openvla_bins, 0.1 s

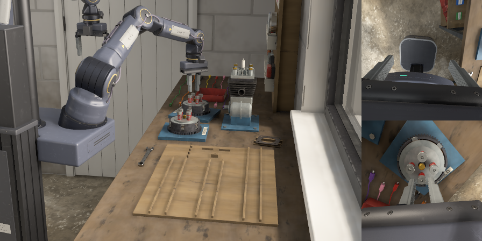R 55 -138 2189, 0 95 31, -90 13 -41, 25. L -348 -266 2014, 0 95 31, 94 11 -31, 110. Base. Camera 668, 0 -95 -31

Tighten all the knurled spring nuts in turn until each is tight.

128 132 129 128 127 128 57 128 128 128 128 128 128 255 128 128 128
